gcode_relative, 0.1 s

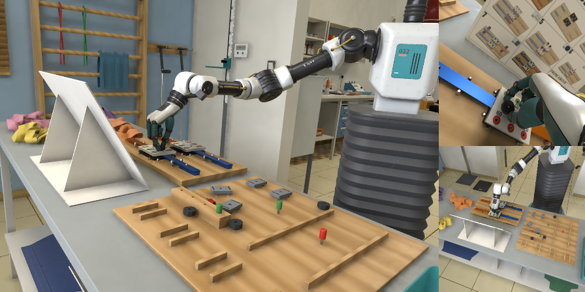R 456 -705 59, 0 0 -100, 87 -50 0, 3, tips 5 35 124, 27 62 126, 6 45 69, -10 42 62, -22 40 56. Base. Camera 1320 -193 315, -91 -33 -24, -36 93 7

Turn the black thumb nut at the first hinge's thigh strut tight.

G91 G1 X0.0 Y0.0 Z0.0 A0.0 B0.0 C0.0 S0.0
M100 (index) -2.5 0.4 0.0
